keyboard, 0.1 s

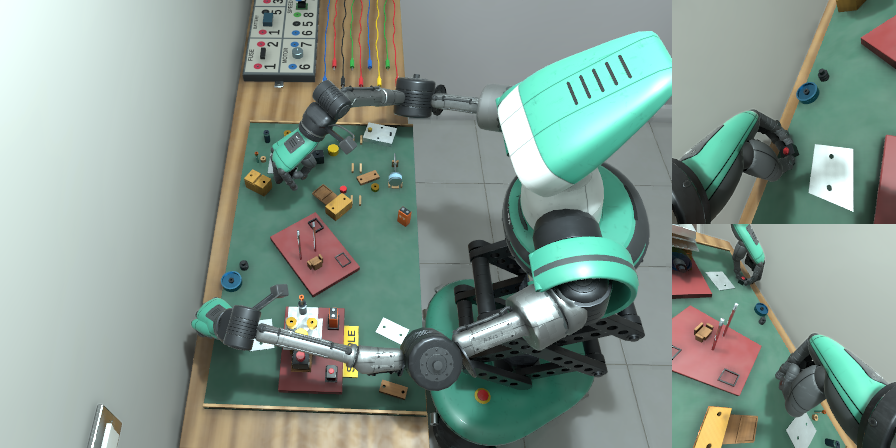R -97 1035 818, 0 100 1, -88 0 -48, 0, tips 21 44 80, 18 48 125, 6 43 74, -10 40 66, -22 39 59. L -229 1128 513, -1 100 0, 71 0 -70, 12, tips 15 -34 124, 24 -61 125, 7 -62 125, -10 -40 59, -21 -40 53. Base. Camera 1157, 0 82 57, 100 0 0

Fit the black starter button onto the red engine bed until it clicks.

L> r5 x12 ring 0 0 -1
